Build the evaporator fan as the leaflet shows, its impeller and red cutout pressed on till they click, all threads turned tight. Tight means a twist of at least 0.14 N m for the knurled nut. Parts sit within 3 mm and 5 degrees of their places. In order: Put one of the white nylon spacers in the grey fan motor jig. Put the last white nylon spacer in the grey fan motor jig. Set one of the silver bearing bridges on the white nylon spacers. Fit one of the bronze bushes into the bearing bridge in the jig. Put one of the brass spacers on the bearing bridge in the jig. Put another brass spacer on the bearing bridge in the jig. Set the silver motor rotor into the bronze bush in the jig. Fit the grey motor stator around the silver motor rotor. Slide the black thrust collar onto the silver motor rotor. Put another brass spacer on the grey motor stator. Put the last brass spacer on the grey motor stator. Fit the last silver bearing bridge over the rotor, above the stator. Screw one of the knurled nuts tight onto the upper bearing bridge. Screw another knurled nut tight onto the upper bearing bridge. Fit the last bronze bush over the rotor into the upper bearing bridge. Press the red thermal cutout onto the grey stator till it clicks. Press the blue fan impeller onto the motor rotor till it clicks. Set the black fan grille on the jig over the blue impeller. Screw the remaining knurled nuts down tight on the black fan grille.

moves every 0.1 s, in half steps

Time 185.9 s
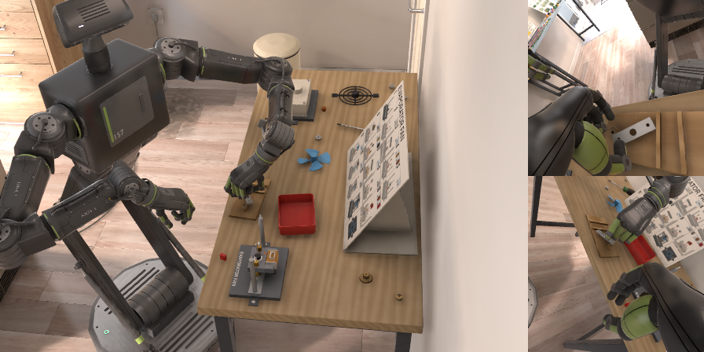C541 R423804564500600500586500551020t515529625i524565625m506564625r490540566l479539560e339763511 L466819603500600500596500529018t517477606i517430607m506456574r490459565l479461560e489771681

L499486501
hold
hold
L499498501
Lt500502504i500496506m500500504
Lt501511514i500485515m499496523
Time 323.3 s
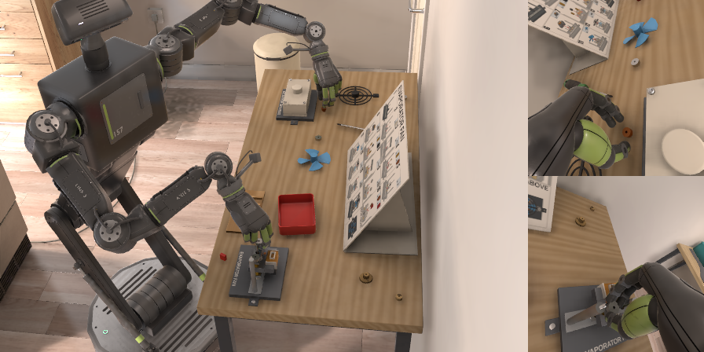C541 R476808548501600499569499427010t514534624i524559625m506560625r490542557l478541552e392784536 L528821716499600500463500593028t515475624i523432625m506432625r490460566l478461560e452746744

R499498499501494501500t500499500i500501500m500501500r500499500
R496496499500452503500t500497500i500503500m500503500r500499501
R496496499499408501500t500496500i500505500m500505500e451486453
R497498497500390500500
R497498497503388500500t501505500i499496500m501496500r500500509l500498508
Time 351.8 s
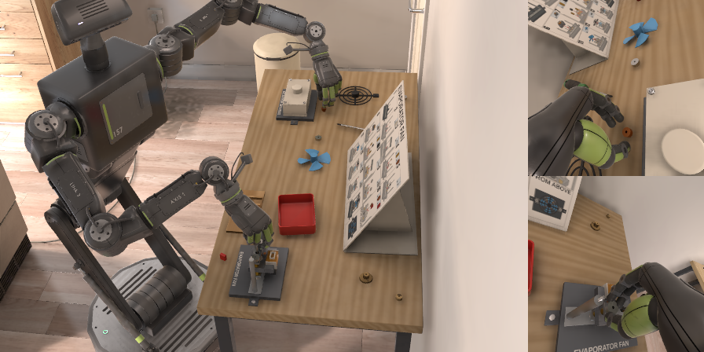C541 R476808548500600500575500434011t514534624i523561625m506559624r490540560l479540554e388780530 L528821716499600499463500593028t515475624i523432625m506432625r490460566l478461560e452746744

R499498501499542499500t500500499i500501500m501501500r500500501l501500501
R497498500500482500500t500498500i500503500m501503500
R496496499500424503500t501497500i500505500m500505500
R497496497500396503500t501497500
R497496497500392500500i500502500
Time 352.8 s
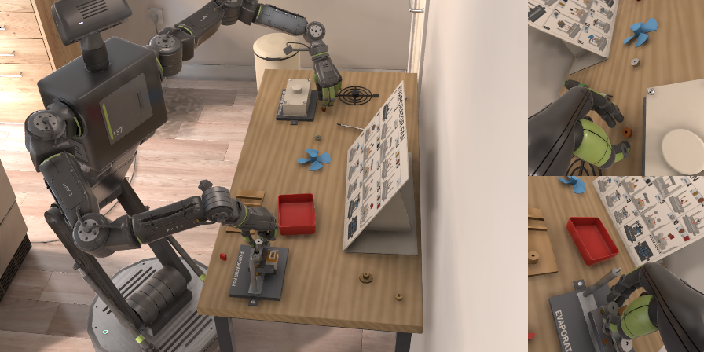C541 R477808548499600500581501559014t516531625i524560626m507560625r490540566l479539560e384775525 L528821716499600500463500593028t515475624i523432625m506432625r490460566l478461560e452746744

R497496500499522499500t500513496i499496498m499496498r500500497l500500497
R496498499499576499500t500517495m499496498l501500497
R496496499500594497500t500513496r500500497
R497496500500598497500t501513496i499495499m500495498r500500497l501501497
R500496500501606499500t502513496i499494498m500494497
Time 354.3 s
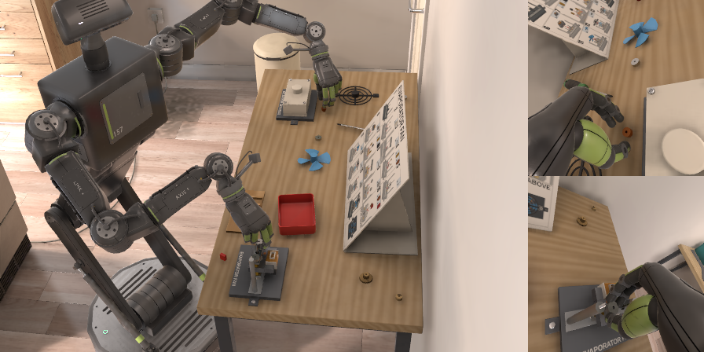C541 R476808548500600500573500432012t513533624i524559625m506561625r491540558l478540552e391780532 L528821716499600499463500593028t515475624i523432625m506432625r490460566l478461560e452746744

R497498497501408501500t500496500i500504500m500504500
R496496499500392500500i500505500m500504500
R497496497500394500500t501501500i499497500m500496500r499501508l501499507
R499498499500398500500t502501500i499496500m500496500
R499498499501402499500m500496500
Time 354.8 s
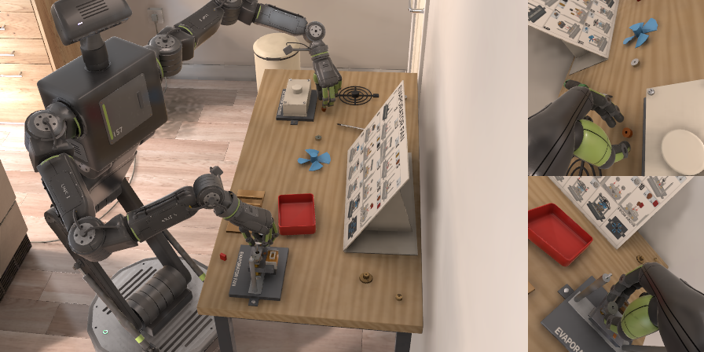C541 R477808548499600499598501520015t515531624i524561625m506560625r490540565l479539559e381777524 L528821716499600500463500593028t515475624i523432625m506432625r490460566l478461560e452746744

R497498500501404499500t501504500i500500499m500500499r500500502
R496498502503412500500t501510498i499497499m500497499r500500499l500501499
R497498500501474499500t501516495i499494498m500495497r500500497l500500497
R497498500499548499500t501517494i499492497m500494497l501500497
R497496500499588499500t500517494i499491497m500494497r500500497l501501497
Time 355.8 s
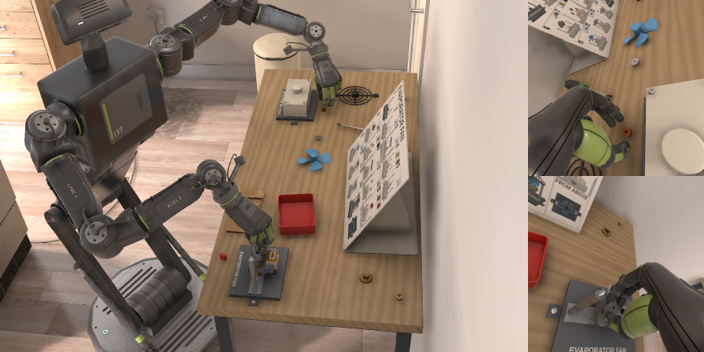C541 R476808548500600500583500445011t514534624i524560625m505560625r490540559l479540553e386780528 L528821716499600500463500593028t515475624i523432625m506432625r490460566l478461560e452746744

R497498500500574500500t501505499i499498499m500498499r500500501l501500500
R497498500500526500500t500499500i500501500m500501500l500500501
R499498499499464501500t500497500i501503500m500503500
R497498497500412503500t500496500i501504500m500504500
R496496496501392501500
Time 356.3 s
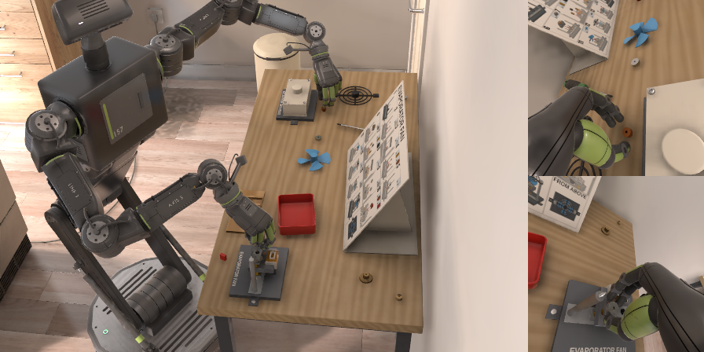C541 R476808548499600500592501462019t514530624i524564625m505563625r490540560l478540554e386780529 L528821716499600500463500593028t515475624i523432625m506432625r490460566l478461560e452746744

R497496497501392499500t501504500i499498500m501497500r500500506l501499506
R499496499501398499500
R499498501500402500500t501505500l500500504
R497498500500402500500t500501500i500501500m500501500
R497498500501408499500t500507498i500498499m500498499r500500499l500500499
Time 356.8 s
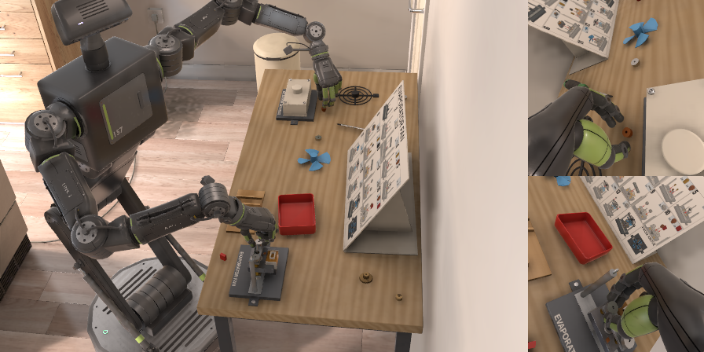C541 R476808548499600499586501551014t515532625i524562625m506561625r490540566l478539559e383776525 L528821716499600500463500593028t515475624i523432625m506432625r490460566l478461560e452746744

R497498500501466499500t501514495i499495498m500495497r500500497l501500497
R499498501501542499500t501517494i499493498m500492497
R496496502500586497500r500500497
R497496500500596497500r500500497l501500498
R499496501499602499500l500500498
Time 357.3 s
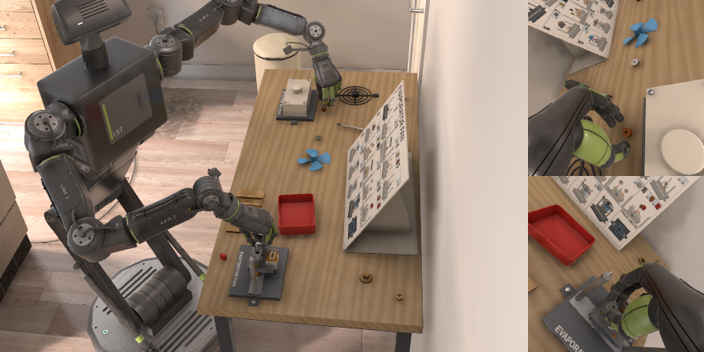C541 R476808548499600500600501506011t514534624i524561625m507560625r490540562l479539556e381777524 L528821716499600500463500593028t515475624i523432625m506432625r490460566l478461560e452746744

R499496501499610499500r500500497l500500498
R499496501500614497500r500500497l500500498
R499498501500612497500t502513496m499494498
R499498501499580499500t501505499i500498500m500497499r500501500
R499498501499532499500t500499500i500501500m500501500r500500502l500500501
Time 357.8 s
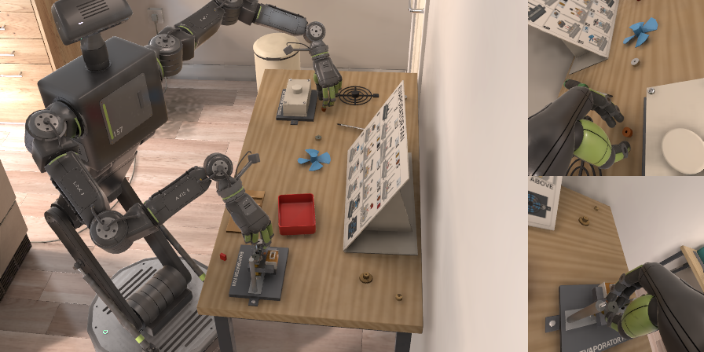C541 R476808548499600500570501428012t514534624i524561625m506560625r490540559l479539553e391780532 L528821716499600499463500593028t515475624i523432625m506432625r490460566l478461560e452746744

R499496499499470499500t501497500i500503500m501503500
R497496497500418500500t501497500i500505500m500504500
R497496497500394500500i500503500
R497498497501392499500t500502500i500500501m500498500r500500505l500500504
R499498499501396499500t501505500i500497500m500496500l500500505
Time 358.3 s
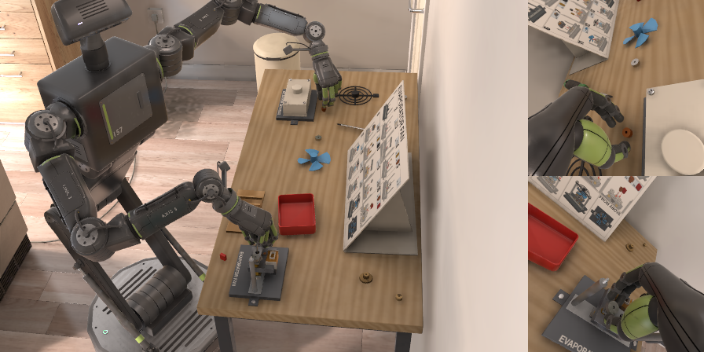C541 R476808548499600500600501499017t515531624i524564625m507563625r491540563l479539557e382778525 L528821716499600500463500593028t515475624i523432625m506432625r490460566l478461560e452746744

R499496499501404499500i500496500m500496500
R499496499501404499500t500499500i500495500m500501500
R497498500501406499500m500501500
R497498500500460497500t499503499i500501500m500498500
R497496500499536499500t500511497i499498498m500495498r500501499l501500499
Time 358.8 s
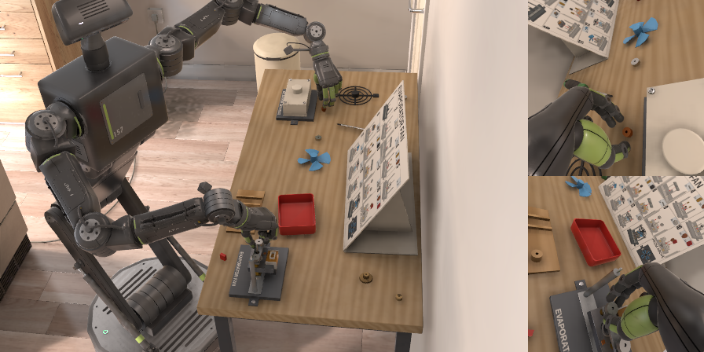C541 R477808548500600500581500559016t516530625i524560625m507562625r490540566l478539559e385775525 L528821716499600500463500593028t515475624i523432625m506432625r490460566l478461560e452746744

R496498499500582500500t501516496i499496498m499493498r500500497l501500497
R497496500500594497500m499494497
R499496501500600497500t502515495i499494498m499493497r500500497l501500497e503520511
R499496501500606500500t502516495i498493498m500493497r500500497l500500498
R499496501500612500500l500500498
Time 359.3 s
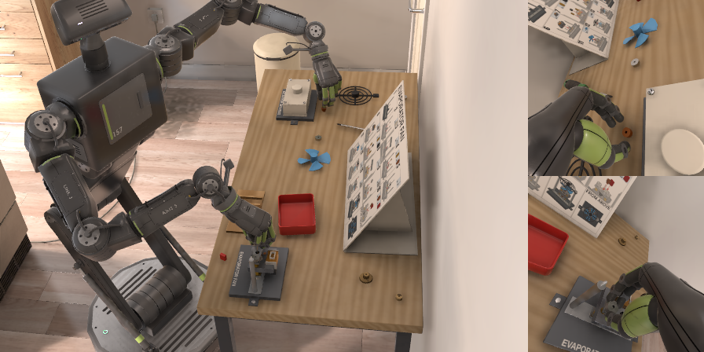C541 R476808548499600500594501467010t514534624i524561625m506559625r491540561l479539555e383779526 L528821716499600499463500593028t515475624i523432625m506432625r490460566l478461560e452746744

R499498501499612499500t503514496r500500498l500500498
R499498501499582499500t501506498i500497499m500497499r500501500l501500500
R499498499500536500500t501500500i501501500m500501500r500500501l500500501
R499498499500476500500t501498500i501503500m500503500
R497496497500422503500t501497500i500506500m500505500r500500501l500500501
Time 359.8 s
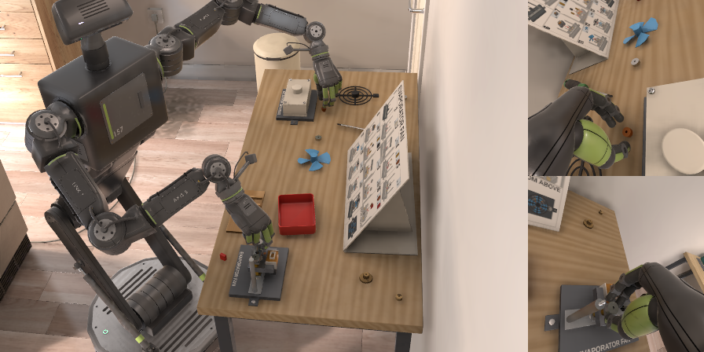C541 R476808548500600500575500434014t513532624i524561625m506561625r491540561l479539555e390781532 L528821716499600499463500593028t515475624i523432625m506432625r490460566l478461560e452746744

R496496499500394503500i500504500
R497498497500390500500t501500500i499501501m500500501r500500503l500500502
R499498499501396499500t501501500i499497501m500496501r499500505l500500504
R499496499501402499500r499500504
R497498500500402500500i500494500m500495500
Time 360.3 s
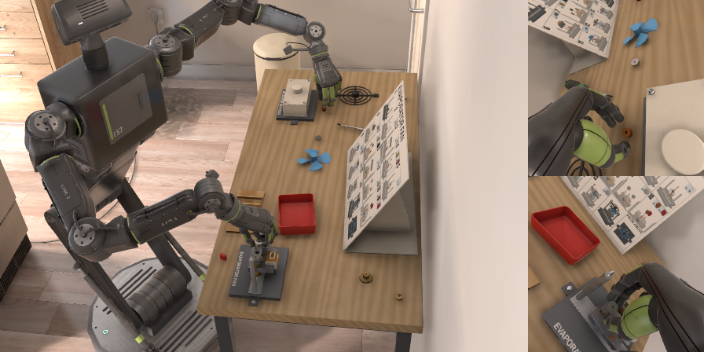C541 R476808547500600499595501532016t515531624i523562626m506561626r490540566l479539559e381777524 L528821716499600500463500593028t515475624i523432625m506432625r490460566l478461560e452746744

R497498500501404501500t500505499i500498499m500498499
R497498500503452500500t501511497i499495498m500496497r500501498l500500498
R497498500501530499500t501517495i499493497m500494496r500500497
R494496500499580499500t501517494m500494497r500500497l501500497
R496496502499594499500i499493498r500500497
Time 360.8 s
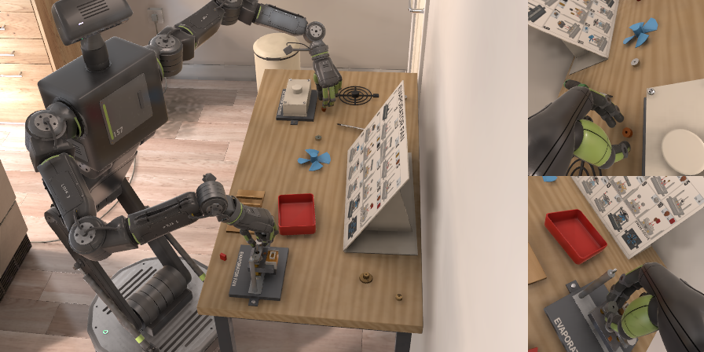C541 R476808548499600499596501526011t514534624i524561625m506560625r490540563l479539557e382776524 L528821716499600500463500593028t515475624i523432625m506432625r490460566l478461560e452746744

R499496501500598497500t503515495i498492497m500493497r500500497l501501498
R499496501500604497500r500500497l500500498
R499496501500606500500r500500497l500500498
R499498501500612500500
R499498501499590499500t504515495r500501497l500501498
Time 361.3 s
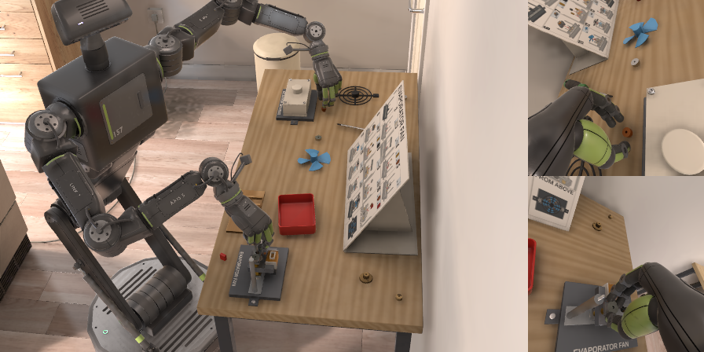C541 R476808548500600500577500436011t513534624i523560625m506559625r490540559l479540554e388780530 L528821716499600500463500593028t515475624i523432625m506432625r490460566l478461560e452746744

R499496501499546499500e531498523
hold
Rr500501498l500501498
hold
hold
Rt505516495r499502499
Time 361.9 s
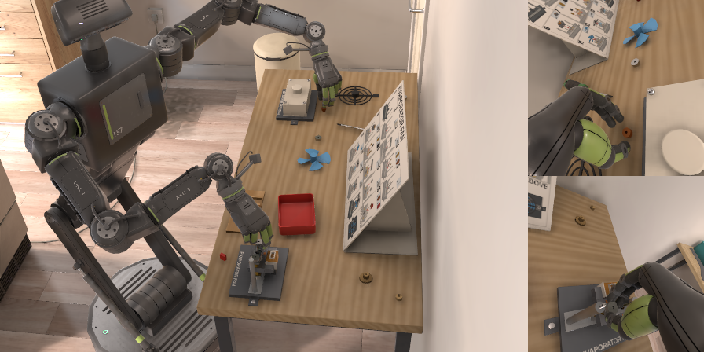C541 R476808548500600500569500427011t514534624i523560625m506559625r490542556l478542551e391780532 L528821716499600500463500593028t515475624i523432625m506432625r490460566l478461560e452746744

Rt503508498i500496499m500496499r500501500
R497498500t500500499i500499500m500499500r500499500
R497498500500476500500t500498500i500502500m500502500
R497498500501430501500t500496500i499504500m500504500r500499500
R497498500501398501500
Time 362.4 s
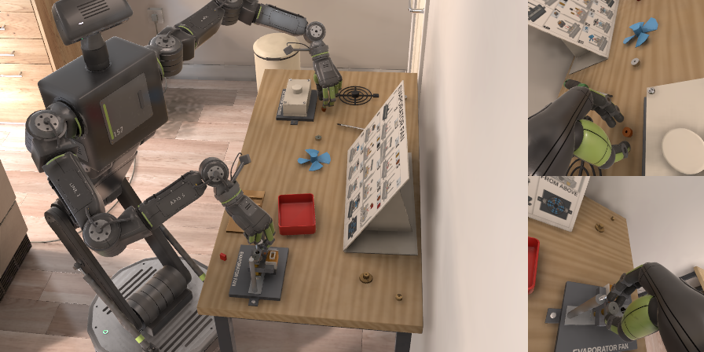C541 R477808548499600500589501454018t513530624i523563625m506563625r490541556l478542551e388779529 L528821716499600499463500593028t515475624i523432625m506432625r490460566l478461560e452746744

R497498497500392500500i500502500
R497498497501396499500t502505500i501497500r500499510l501497509
R497498497501400499500t502505500
R499498499501420499500i500496500
R499498499501460499500t500498500i500496500
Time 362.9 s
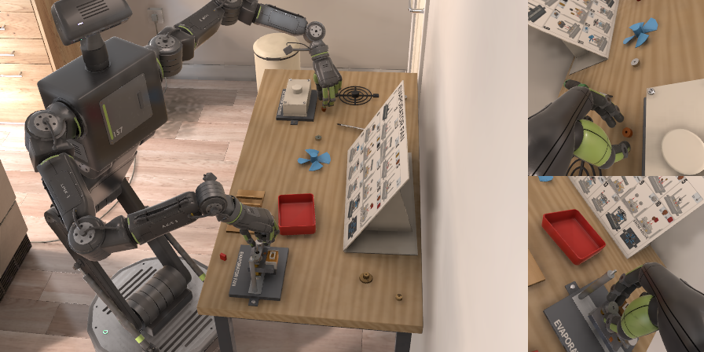C541 R476808548500600500595500532015t515532624i524561625m506564625r490540565l479538559e382776524 L528821716499600500463500593028t515475624i523432625m506432625r490460566l478461560e452746744

Ri500496500
Rt499500500i500498500
R496498499500514500500t500509498i499498499m500497499r500500499l500501499
R496498499500540500500t501515496i499496498m500494498r500500497l501500497
R496498499500562500500i499495498
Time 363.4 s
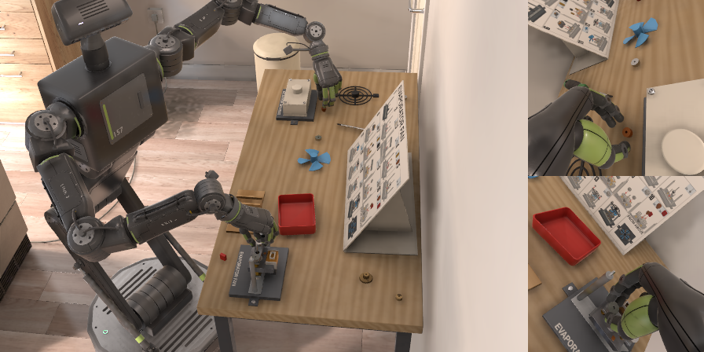C541 R476808548500600500598500518012t514534624i524559625m506561624r490540564l479539558e381776524 L528821716499600500463500593028t515475624i523432625m506432625r490460566l478461560e452746744

R499496499500572500500t502514496i499493497m499495498r500500497l501500497
R500496500499578499500t504515495i498491497m499494497r500500497l501500497
R499496499499584499500t505518494i498490497m499492497r500500497e528504520
R498496496500588500500t507521492i497490496m500491496r500500497l500500498
R498498493500588500500t509523491i497490496m500488495r500500497l500500498
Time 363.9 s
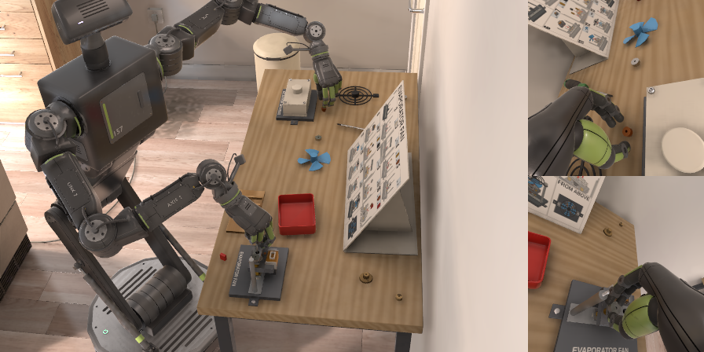C541 R476808549500600500585500447009t511535623i524556624m506562624r491540560l479539554e386778528 L528821716499600499463500593028t515475624i523432625m506432625r490460566l478461560e452746744

R497498492499572499500t506513496i498496498m500493497r500500499l500500499
R496498496500540500500t500501500i501501501m499500500r500500501l500500501
R496498496499492501500t499498500i501503501m500503501
R497498494499436501500t499496500i501505500m500504500
R496498496500400503500m500504500r500500501e450482454
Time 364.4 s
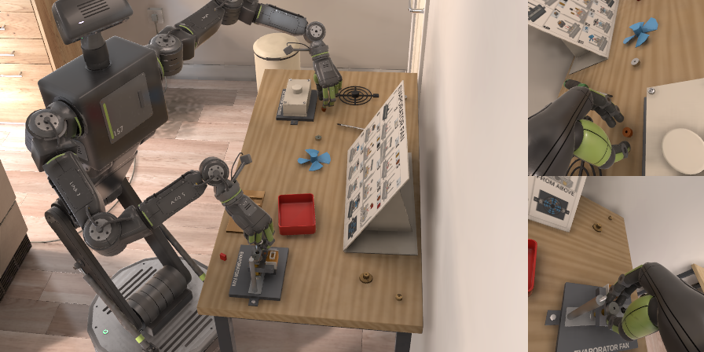C541 R477808548500600499587500451016t511531624i525560625m505565625r491540560l479539555e388779530 L528821716499600500463500593028t515475624i523432625m506432625r490460566l478461560e452746744

R496496496501390501500i500503500m500501500l501500500
R499496499500392500500t505500501i498497501m501491501r499500506l500500505
R499498501501398499500i498497501
R499498501501416499500t504502500i498500500m501502500
R496498499501454499500t502511497i499497498m500502498r500501499l500501500
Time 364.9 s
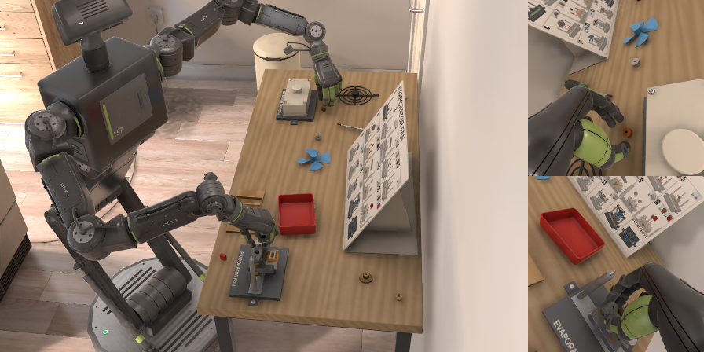C541 R477808548499600499595501531014t515530624i524561626m506560626r490540566l479539559e381775523 L528821716499600500463500593028t515475624i523432625m506432625r490460566l478461560e452746744

R494498500501486499500t502521493i498492497m499497496r500500497l501500497
Rt502523491i499491496m499493496l501500497
R499496499501510499500t501514495i499493497m500496498r500500497l501500497
R500496500500536500500t502515495i499491497m500495498r500500497l501500497
R500494500500562500500t502518493i498490496m500494497
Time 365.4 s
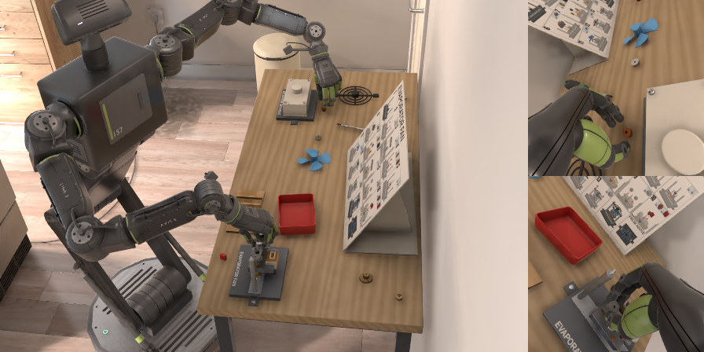C541 R476808548499600500598501520010t514535623i524560625m506561623r490540561l479539555e381775523 L528821716499600499463500593028t515475624i523432625m506432625r490460566l478461560e452746744

R500496500500574500500t503522491i498489496m500493497r500500497l500500498
R500496500500578497500t505524490i497488496m500492497l500500498
R500494497499582499500t508524490m500491496r500501497
R498494496500586500500i497490496l500501498
R498496493499590499500t513523490m499489495
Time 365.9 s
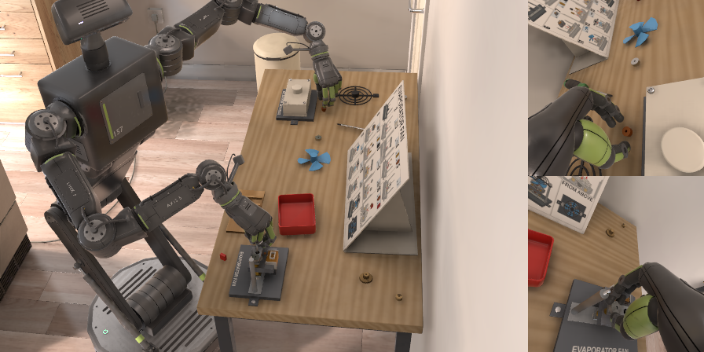C541 R476808549500600500586500449008t507536622i524555624m506563624r490540558l479540552e385778527 L528821716499600499463500593028t515475624i523432625m506432625r490460566l478461560e452746744

R498496490499578499500t515523490i498493496m499487495r500501499
R498496493499544499500e529496521
Rt514524490m500489495r500501499l500501499
R495496493499504501500
hold
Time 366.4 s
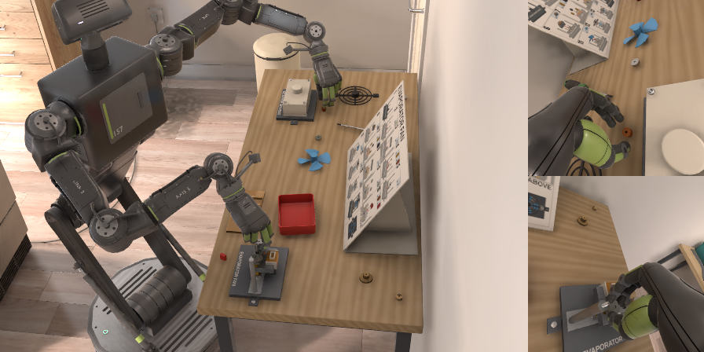C541 R476808549500600500570500428009t512536623i524557623m506562624r490541556l478541551e391778532 L528821716499600500463500593028t515475624i523432625m506432625r490460566l478461560e452746744

Ri497491497r499502499l500501500
Rt507515495i498494498m500493497r500501500
Rt501503500i500499500m500499500r500499500l500499500
R497496494500486500500t500498500i500502500m500502500r500499500l500499500
R497496494500440500500t500497500i500504500m500504500
R497496494500404500500m500503500
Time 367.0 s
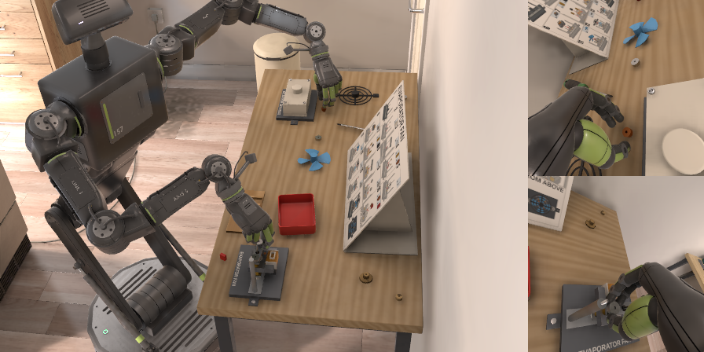C541 R477808548500600500582500442015t511532623i524559624m506564624r490541556l478541551e388778529 L528821716499600499463500593028t515475624i523432625m506432625r490460566l478461560e452746744

R496496496500392500500m500501500
R497496497500394500500t504499501i499499501m500494501r500499510l501498509
R499498499500400500500t504498501i499499501m500491501
R499498499501414499500t503501501i499503501m500502501l501499507
R497498500501450499500t502513496i499497498m500501498r500500501l501501500
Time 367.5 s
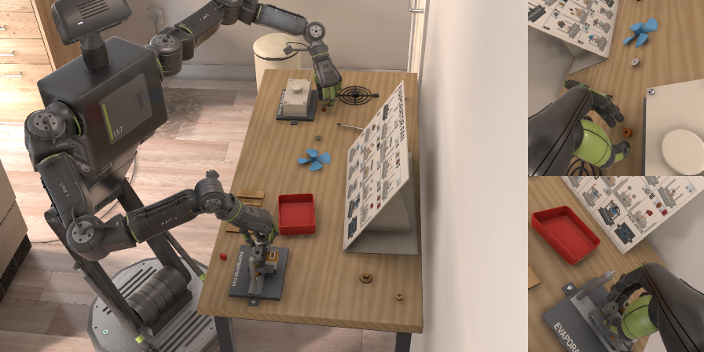C541 R476808548499600499597501523015t515530624i524562625m506560625r490540565l478539559e381774523 L528821716499600500463500593028t515475624i523432625m506432625r490460566l478461560e453746744

Rt503524492i498492497m500496496r500500497l501500497
Rt503530488i498486496m499488495l501500497
R500496500501510499500t503527489i498487496r500500497l501500497
R500496500501536499500i498486495r500500497
R500496500500560500500l500500498
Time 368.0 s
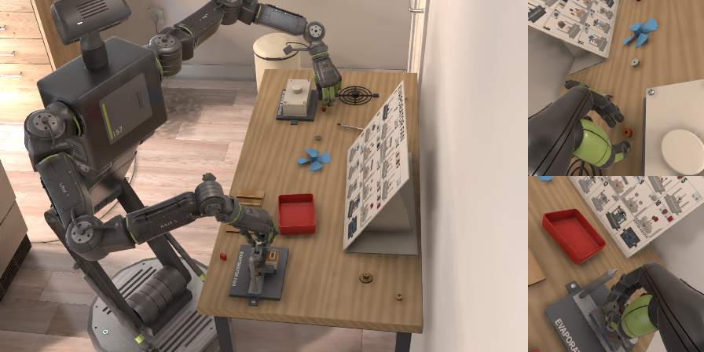C541 R476808548500600500596500527010t513536623i523560625m505560623r490540562l479539555e381775523 L528821716499600500463500593028t515475624i523432625m506432625r490460566l478461560e453746744

R500496500500572500500r500500497l500500498
R500496497500578497500t507526489i498488496l500500498
R500496497500584497500t510526488r500501497l500501498e526504516
R500496494499588499500
R498496493500590500500t515526489i498492497m500487495l500501499
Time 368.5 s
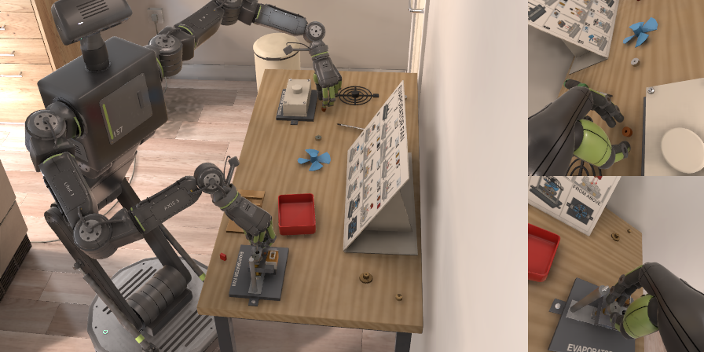C541 R476808549500600500594500465008t507536623i524557624m505562624r490540558l479540553e385777526 L528821716499600499463500593028t515475624i523432625m506432625r490460566l478461560e452747744

R498498496500580500500t516526489i498491496r500501499l500501499
R500496500499546499500i497487494m500492496
R499496501499518499500
Rt517525490r499501499l500501499
Rt518525489
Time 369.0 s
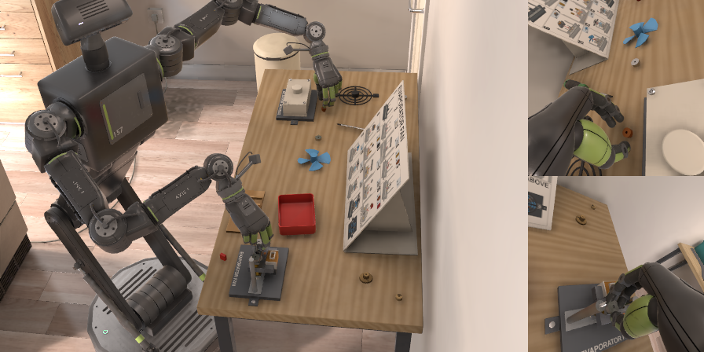C541 R476808548500600500569500428006t507538622i525559624m505559623r490542557l478541551e391778531 L528821716499600500463500593028t515475624i523432625m506432625r490460566l478461560e452746744

Rt513516494i497491497m500495498
Rt503504499i499498499m500499499r501500500l500499501
R500496500500488500500t500498500i500501500m500501500r501499501
R499496499500444500500t500497500i500503500m500503500
R499494499500406500500t501496500i500505500m500504500e450484457
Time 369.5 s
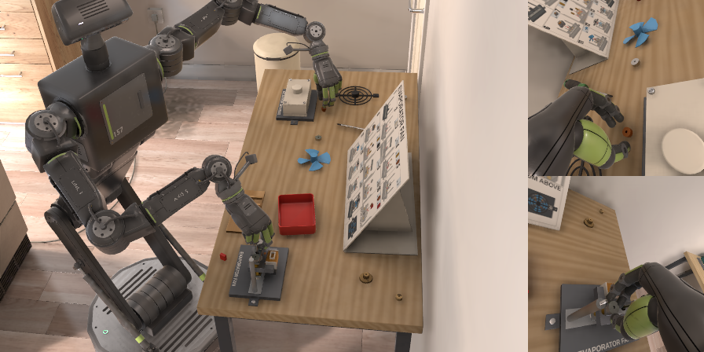C541 R476808548500600500581500441011t505534622i525561624m505561623r491541557l478541552e388778529 L528821716499600499463500593028t515475624i523432625m506432625r490460566l478461560e452746744

R497496497500392500500i500503500
R497498497500394500500t509498502i499498501m501504502r499499509l501498508
R497498500501400499500t509498502i499492501m501504502
R497498500501414499500t507509498i498498499m501498500r499500506l501499505
R499498499501450499500t502504501i500495500m500495501r500500502l500500502
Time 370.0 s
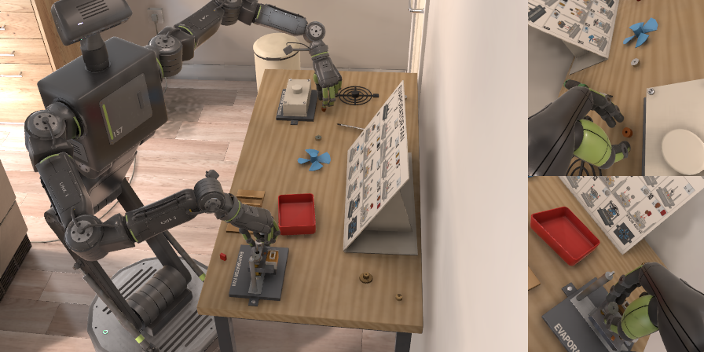C541 R476808548500600499597500523017t514531624i524560626m506567625r490540565l479539559e381773522 L528821716499600500463500593028t515475624i523432625m506432625r490460566l478461560e452746744

R496498499500482500500t501503499i499496499m500499500
R497498500t501513496i499490498m500496498r500500498l500501499
R497500500500506500500t502525490i497486495m499492495r500500497l501500497
R499498499500532500500t502527488i497485493m499490495l501500497
R499498499500558500500t502528488i497484493r500500497l501501497
